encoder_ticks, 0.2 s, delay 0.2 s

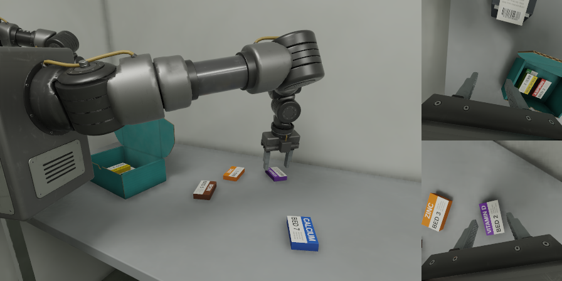R joints 107 61 -125 79 -58 13 -96, 561 -543 42, 21 11 -97, 45 -89 0, 63. L joints 118 21 -111 106 -70 16 -22, 531 151 174, 12 -3 -99, -28 -96 -1, 60. Torso joints 635. Base. Camera -331 -572 403, 92 26 -29, 26 -96 -4
3266,2745,626,2952,1389,2200,956,63,3394,2289,784,3251,1246,2231,1795,60,635,0,0,2048

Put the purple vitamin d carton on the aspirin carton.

3209,2749,674,2939,1394,2180,942,63,3395,2289,784,3251,1246,2231,1795,60,635,0,0,2048
